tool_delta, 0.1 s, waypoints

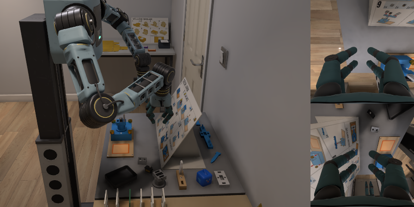R 25 557 1032, -5 97 24, -100 -3 -8, 29, tips 19 -23 131, 19 23 131, -19 23 131, -19 -23 131. L -55 641 1402, 0 100 -1, 7 -1 -100, 22, tips 18 19 131, 19 -19 131, -19 -19 131, -19 19 131. Base. Camera 1572, 1 43 90, 100 -2 0

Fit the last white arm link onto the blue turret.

R586434487502515501499t500501500i500500500m500500500r500500500 L500500500500500500501t500501500i500499500m500501499r500500500 B500500500
